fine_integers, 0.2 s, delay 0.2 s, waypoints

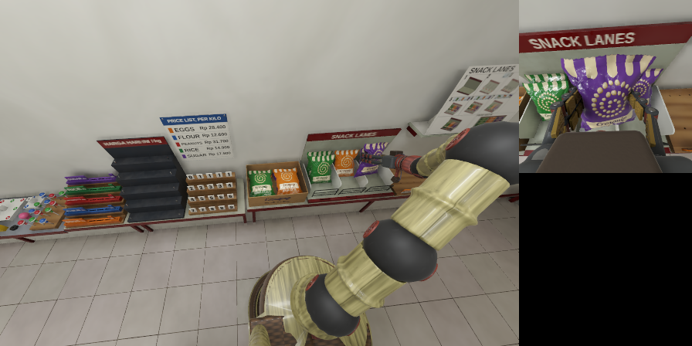R 610 -475 1110, 78 1 -63, 0 -100 -2, 83. Base. Head -6 53. Camera 51 177 1791, 60 -6 -80, -10 -100 0
61022,-47546,110957,-28192,117,-13443,8284,0,0,0,-995,9208

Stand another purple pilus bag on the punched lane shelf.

62920,-56970,110018,-26873,47,-16341,8172,-3,-4,1,-990,9207
